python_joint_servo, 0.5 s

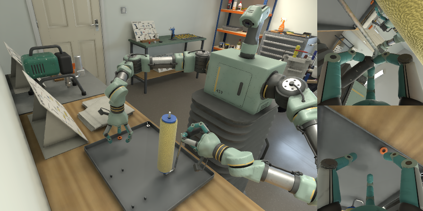R joints 85 42 -93 91 -125 101 19, 537 -248 50, 0 0 -100, -100 1 0, 72, tips 0 -44 146, 38 22 147, -38 22 146. L joints 55 54 -75 124 -49 27 -5, 374 13 170, 0 -99 -12, 97 -3 25, 23, tips 0 17 128, 21 -10 131, -16 -6 131. Torso joints 323. Base. Camera 874 413 654, -57 -65 -50, -78 63 6
right.servo_j([1.483, 0.731, -1.619, 1.593, -2.190, 1.767, 0.333])
right.gripper.move(0.072)
right.move_thumb(0.000, -0.044, 0.146)
right.move_index(0.038, 0.022, 0.147)
right.move_middle(-0.038, 0.022, 0.146)
left.servo_j([0.956, 0.938, -1.311, 2.171, -0.856, 0.463, -0.094])
left.gripper.move(0.023)
left.move_thumb(0.000, 0.017, 0.128)
left.move_index(0.021, -0.010, 0.131)
left.move_middle(-0.016, -0.006, 0.131)
torso.move(0.323)
base.move(0.000, 0.000, 0.000)

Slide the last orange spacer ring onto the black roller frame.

right.servo_j([1.426, 0.708, -1.620, 1.557, -2.207, 1.714, 0.351])
right.move_thumb(0.000, -0.044, 0.147)
right.move_index(0.038, 0.022, 0.146)
left.servo_j([0.957, 0.938, -1.311, 2.171, -0.856, 0.464, -0.092])
left.gripper.move(0.008)
left.move_thumb(0.001, 0.015, 0.127)
left.move_index(-0.003, -0.004, 0.116)
left.move_middle(0.003, -0.005, 0.118)
